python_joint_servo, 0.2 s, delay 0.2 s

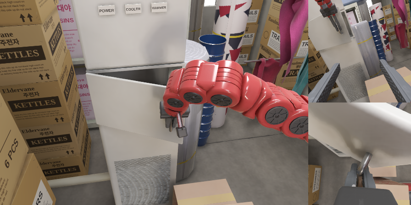R joints -7 35 10 3 -33 -36 70, 693 -405 1014, -4 -46 -89, -100 9 -1, 10. L joints 17 28 -1 -4 76 -37 49, 646 10 931, -14 -99 -7, -96 15 -24, 80. Torso joints 593. Camera 825 139 1511, -12 -80 -59, -99 15 -1
right.servo_j([-0.115, 0.608, 0.171, 0.048, -0.584, -0.623, 1.227])
right.gripper.move(0.010)
left.servo_j([0.294, 0.487, -0.011, -0.077, 1.324, -0.638, 0.848])
left.gripper.move(0.080)
torso.move(0.593)

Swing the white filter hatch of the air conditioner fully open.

right.servo_j([-0.089, 0.617, 0.156, 0.034, -0.580, -0.619, 1.247])
right.gripper.move(0.033)
